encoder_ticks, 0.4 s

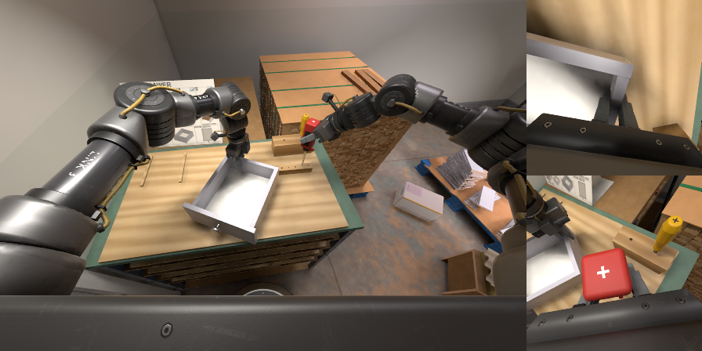R joints 85 41 -83 95 -53 -3 89, 645 -164 1084, 39 53 -75, 80 -60 -1, 42. L joints 90 1 -112 53 -72 13 34, 632 97 957, 0 0 -100, 94 -34 0, 15. Torso joints 825. Base. Head 0 52. Camera 126 0 1514, 61 0 -79, 0 -100 0
3012,2516,1104,3131,1447,2016,3056,42,3077,2063,777,2655,1225,2197,2434,15,825,0,0,2048,2048,2640

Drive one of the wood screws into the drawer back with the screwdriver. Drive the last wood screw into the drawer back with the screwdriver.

3003,2517,1103,3127,1454,2013,3047,32,3077,2057,775,2646,1219,2203,2437,0,825,0,0,2048,2048,2640
